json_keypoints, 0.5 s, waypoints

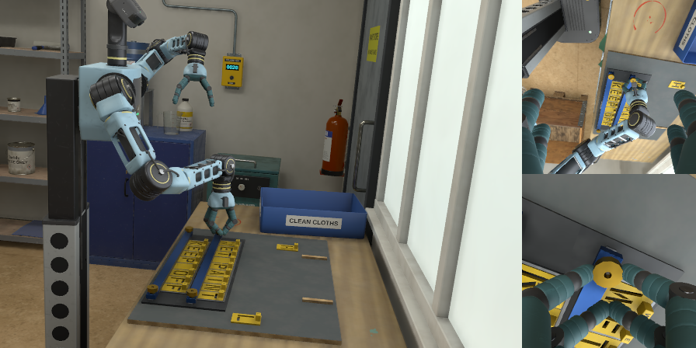R 413 -138 53, 4 -7 -100, 96 27 1, 19, tips 18 -19 131, 19 17 130, -19 6 126, -19 -6 127. L 301 141 444, -1 -34 -94, 100 0 -1, 112, tips 19 66 131, 19 -66 131, -19 -66 131, -19 66 131. Base. Camera 330 -1801 652, 12 97 -23, 99 -10 7
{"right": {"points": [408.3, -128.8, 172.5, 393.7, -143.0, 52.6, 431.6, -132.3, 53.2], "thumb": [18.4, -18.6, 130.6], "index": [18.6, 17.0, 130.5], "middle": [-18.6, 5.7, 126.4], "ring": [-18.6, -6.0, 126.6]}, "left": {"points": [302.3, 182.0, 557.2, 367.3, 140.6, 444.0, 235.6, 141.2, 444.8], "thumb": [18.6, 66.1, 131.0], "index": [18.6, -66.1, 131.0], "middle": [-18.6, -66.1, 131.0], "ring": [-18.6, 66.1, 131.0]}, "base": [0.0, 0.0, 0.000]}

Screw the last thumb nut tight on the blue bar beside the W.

{"right": {"points": [400.7, -124.4, 172.1, 386.5, -119.7, 52.5, 397.8, -140.9, 52.7], "thumb": [18.4, -4.0, 125.2], "index": [18.6, -3.1, 122.5], "middle": [-18.6, -1.4, 123.4], "ring": [-18.6, 1.0, 123.6]}, "left": {"points": [302.4, 181.9, 557.2, 367.4, 140.6, 444.0, 235.7, 141.2, 444.8]}, "base": [0.0, -0.1, 0.000]}
